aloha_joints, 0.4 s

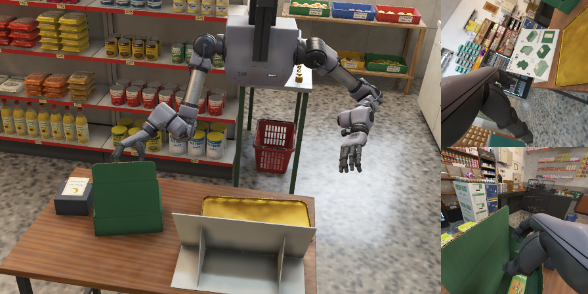R joints 24 12 101 -25 -82 78, 600 -434 248, 57 -1 -82, 23 -96 17, 52, tips 15 14 125, 24 81 125, 5 82 125, -14 81 122, -36 83 109. L joints -19 54 133 26 -35 -5, 480 345 223, 61 14 -78, -65 66 -38, 96, tips 15 12 123, 26 -105 124, 5 -106 125, -16 -106 122, -40 -102 103. Torso joints 451. Base. Camera 1900 -87 1137, -86 -3 -52, -5 100 4
[-0.323, 0.938, 2.318, 0.447, -0.614, -0.088, 1.00, 0.015, 0.012, 0.123, 0.026, -0.105, 0.124, 0.005, -0.106, 0.125, -0.016, -0.106, 0.122, -0.040, -0.102, 0.103, 0.418, 0.204, 1.770, -0.440, -1.433, 1.365, 0.54, 0.015, 0.014, 0.125, 0.024, 0.081, 0.125, 0.005, 0.082, 0.125, -0.014, 0.081, 0.122, -0.036, 0.083, 0.109, 0.451, 0.000, 0.000, 0.000]

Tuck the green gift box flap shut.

[-0.323, 0.939, 2.318, 0.447, -0.614, -0.087, 1.00, 0.015, 0.012, 0.123, 0.026, -0.105, 0.124, 0.005, -0.106, 0.125, -0.016, -0.106, 0.122, -0.040, -0.102, 0.103, 0.529, 0.180, 1.821, -0.413, -1.514, 0.843, 0.47, 0.015, 0.015, 0.125, 0.023, 0.078, 0.125, 0.005, 0.078, 0.125, -0.014, 0.079, 0.122, -0.035, 0.079, 0.109, 0.451, 0.000, 0.000, 0.000]
